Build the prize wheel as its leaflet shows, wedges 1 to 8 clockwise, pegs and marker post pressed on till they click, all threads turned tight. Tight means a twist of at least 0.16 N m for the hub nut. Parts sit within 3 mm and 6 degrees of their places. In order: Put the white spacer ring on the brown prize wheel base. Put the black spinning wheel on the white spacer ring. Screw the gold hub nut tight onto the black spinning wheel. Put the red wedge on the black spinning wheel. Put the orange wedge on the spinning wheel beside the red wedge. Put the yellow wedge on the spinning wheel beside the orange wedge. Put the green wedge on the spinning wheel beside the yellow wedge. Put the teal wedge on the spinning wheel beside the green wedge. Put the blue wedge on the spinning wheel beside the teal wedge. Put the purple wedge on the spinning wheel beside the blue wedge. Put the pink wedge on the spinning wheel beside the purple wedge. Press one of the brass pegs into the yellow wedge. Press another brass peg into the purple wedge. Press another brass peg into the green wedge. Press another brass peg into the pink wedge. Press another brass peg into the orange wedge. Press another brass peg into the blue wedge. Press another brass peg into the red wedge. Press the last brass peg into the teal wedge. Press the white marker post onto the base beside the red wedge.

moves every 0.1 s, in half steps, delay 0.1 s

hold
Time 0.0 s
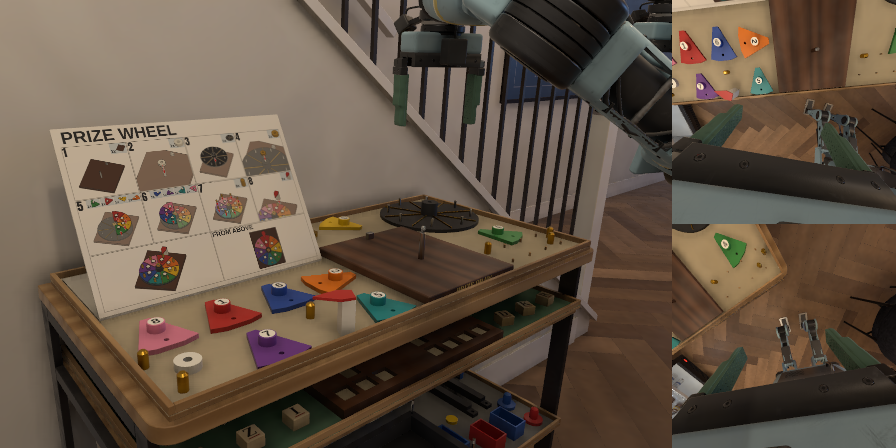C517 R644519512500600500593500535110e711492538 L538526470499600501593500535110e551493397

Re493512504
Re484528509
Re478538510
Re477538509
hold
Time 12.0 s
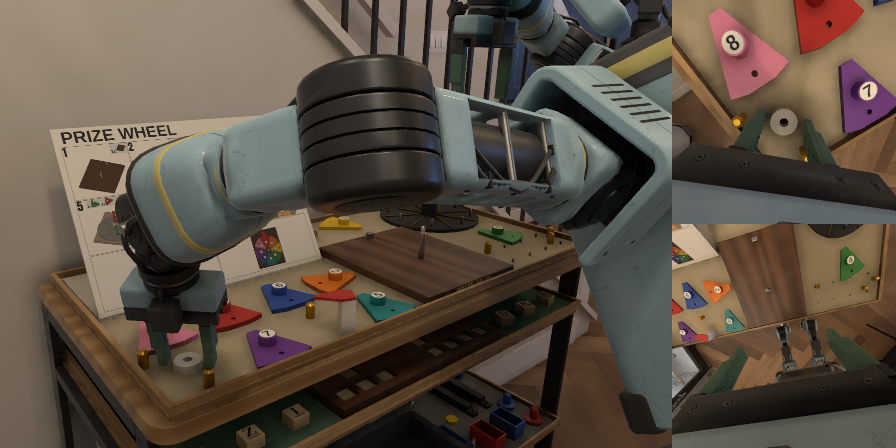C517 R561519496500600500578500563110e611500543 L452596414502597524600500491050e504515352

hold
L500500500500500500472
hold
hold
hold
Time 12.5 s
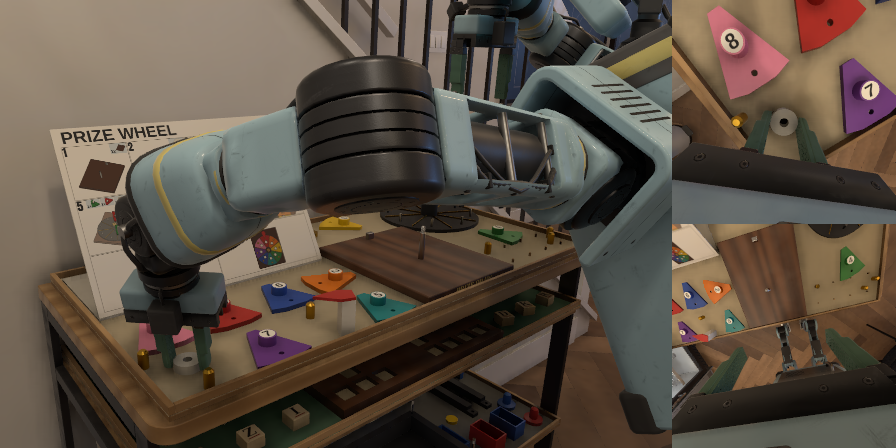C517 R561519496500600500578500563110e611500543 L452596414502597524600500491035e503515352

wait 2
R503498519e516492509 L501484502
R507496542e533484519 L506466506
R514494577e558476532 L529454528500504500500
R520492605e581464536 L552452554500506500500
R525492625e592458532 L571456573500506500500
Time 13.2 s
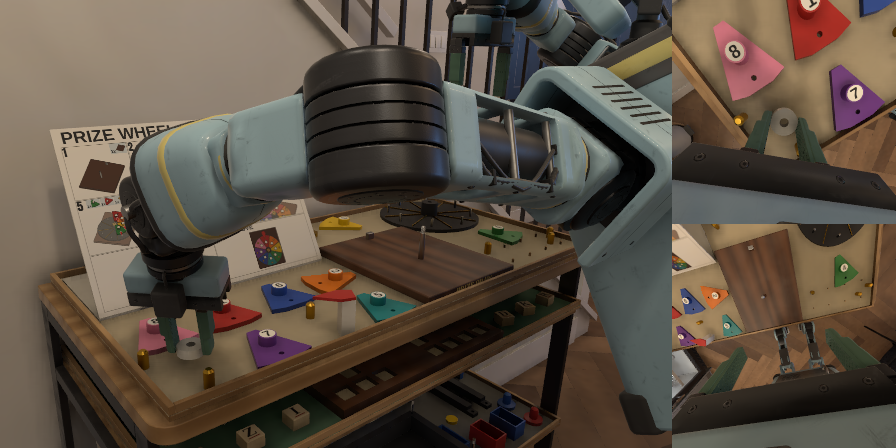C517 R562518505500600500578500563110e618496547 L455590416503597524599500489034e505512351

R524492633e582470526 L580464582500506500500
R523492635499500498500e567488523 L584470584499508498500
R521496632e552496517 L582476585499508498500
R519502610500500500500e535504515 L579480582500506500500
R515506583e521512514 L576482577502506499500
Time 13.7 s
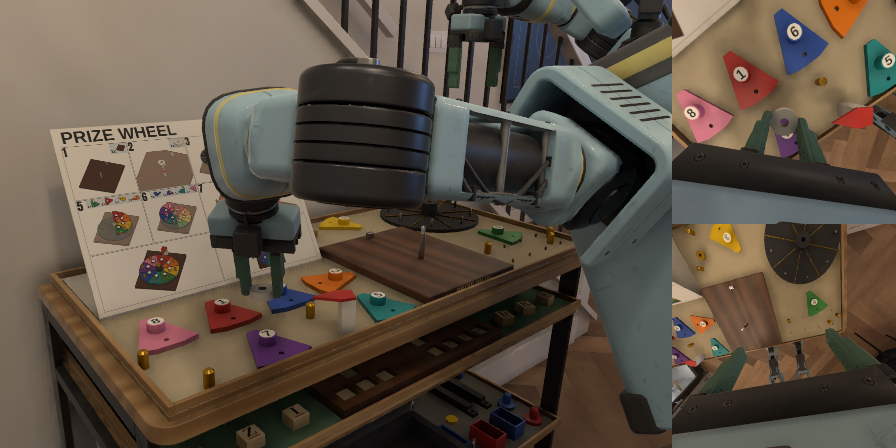C517 R569516541500600499578501563110e639490554 L477581438504597523599500483034e501516354

R509508554e512510509 L575482575502506499500
R505510529 L574482578500508500500e453640589
R500508513 L576482582500508500500
L582482585500508500500
L586484588500508500500e470546634
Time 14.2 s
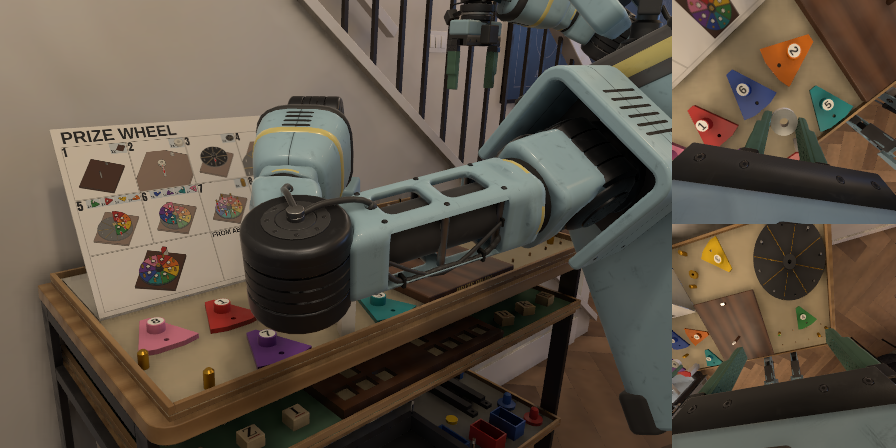C517 R571518555500600499578501563110e642493556 L497576459505597523597500477034e489548374

L586484588500508500500e474504628
L585484586500508500500e482486626
L586484588500506500500e490478624
L585484586501506497500e499464619
L585486586501508497500e510468620
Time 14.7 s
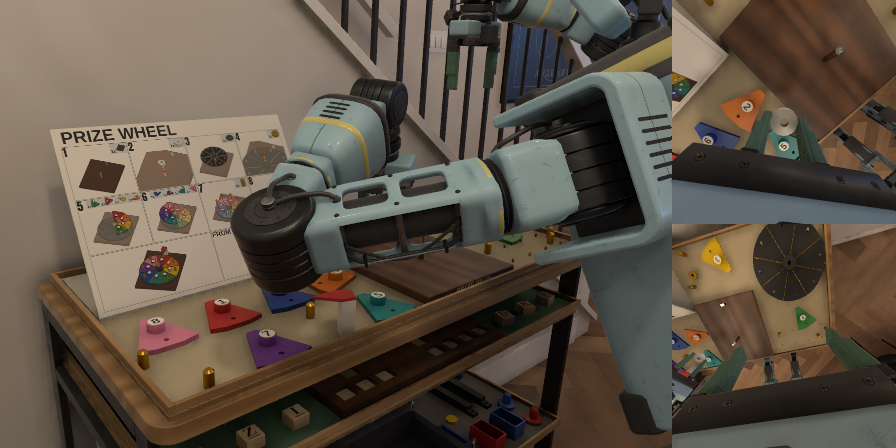C517 R571518555500600499578500563110e642492556 L521572483506597522596501471034e484551410

L577488579502508499500e519480610
L563490566e524486591
L545492546502504499500e520482562
L528494526e511478533
L513498511e501484511
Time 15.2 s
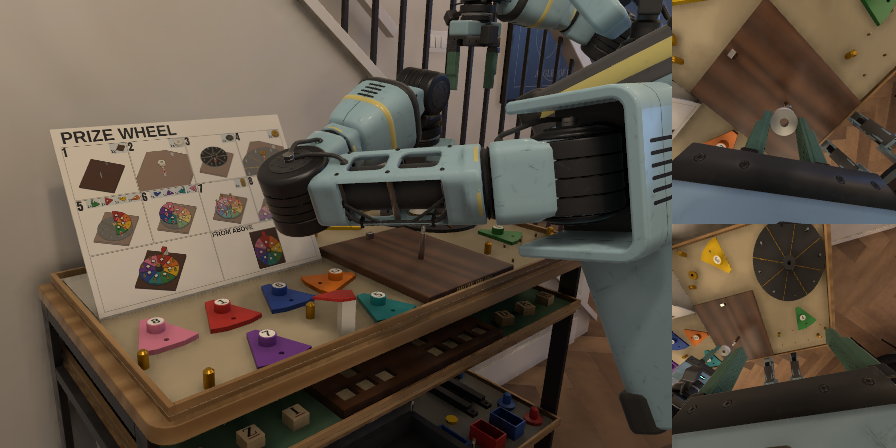C517 R571518555500600499578501563110e642493556 L539568502508597522594500465034e488544437

L502500504500500500500
R500500500
hold
hold
L500514500
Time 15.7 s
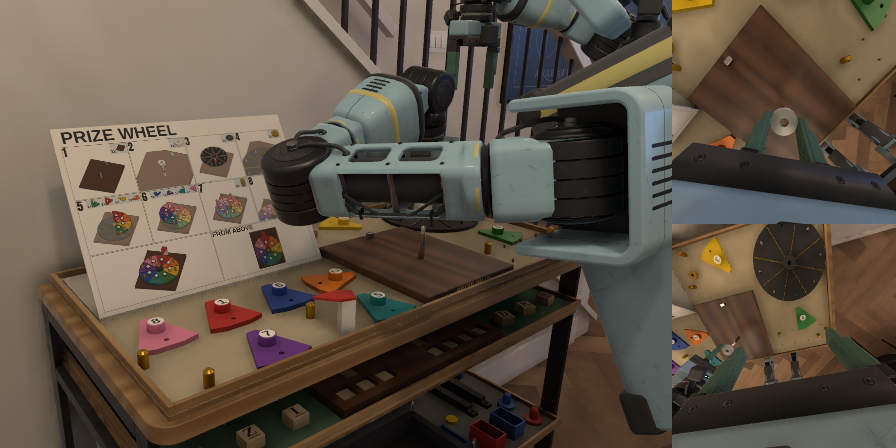C517 R571518555500600499578501563110e642493556 L541568504508597522594500465034e488542439

L501528502501498497500
L501536502
L500536500
L499532498
L500526500
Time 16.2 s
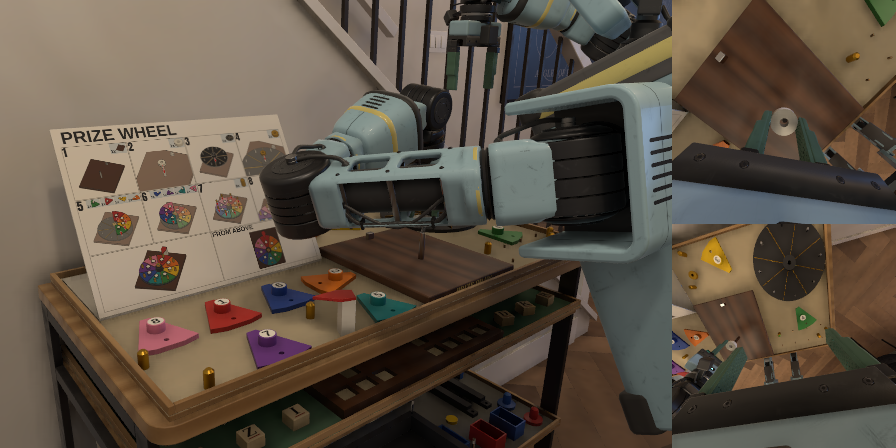C517 R571518555500600499578501563110e642493556 L541576504509597522594499466034e488547437

L500522500
L500518500
L500510500
hold
hold
L500504500
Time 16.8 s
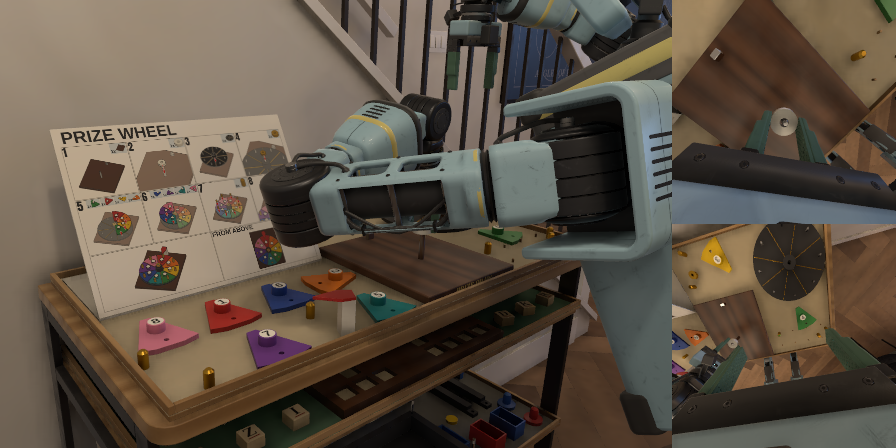C517 R571518555500600499578501563110e642493556 L541579504509597523594499466034e489549436

L501500497
hold
hold
L502504499
L500508500
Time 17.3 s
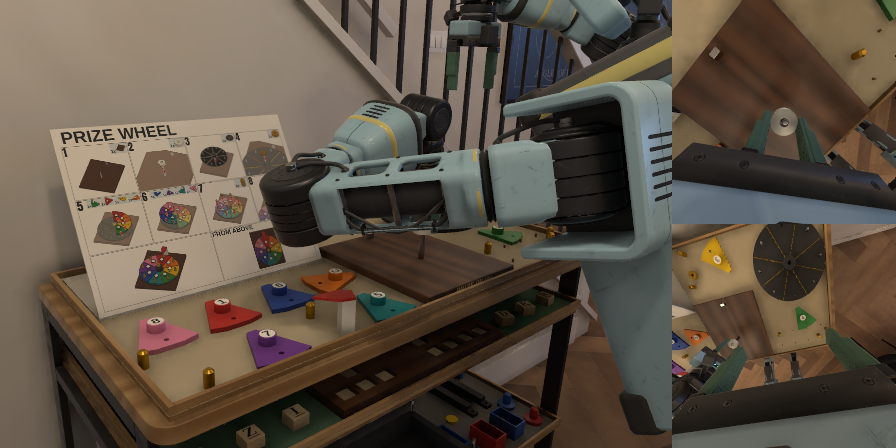C517 R571518555500600499578501563110e642493556 L541579504509597522594499466034e489549436

L500508500
hold
hold
L500518500
L500538500
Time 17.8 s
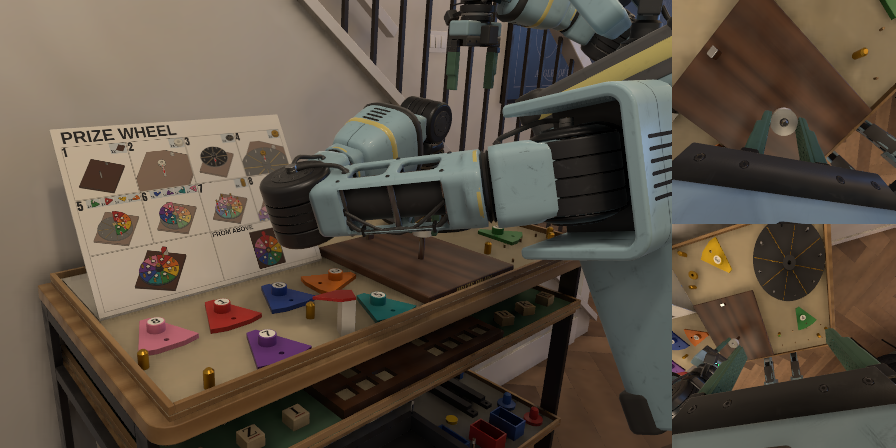C517 R571518555500600499578501563110e642493556 L541581504509597522594499466034e489550436

L500548500
L500544500
L500534500
L500520500500500500510
L500510500
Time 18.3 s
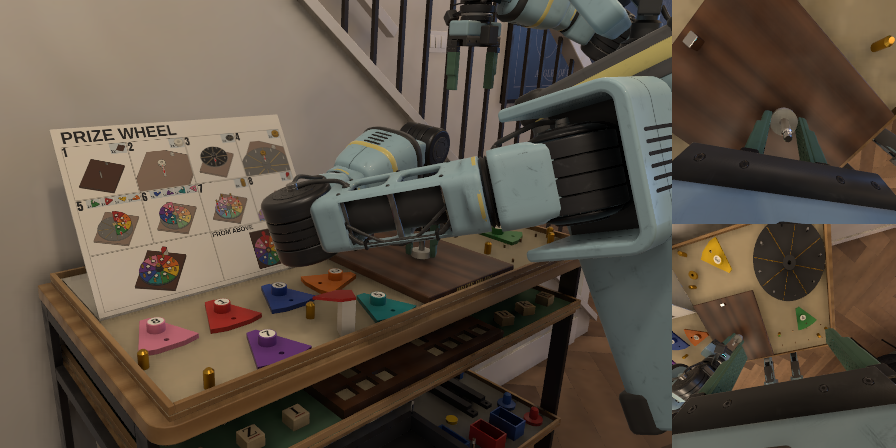C517 R571518555500600499578501563110e642493556 L541592504509597522594499466034e489555434

hold
hold
R501502502500500500482 L500496500
R498516508500502500500 L500482500
R493536517500504500474 L497462499
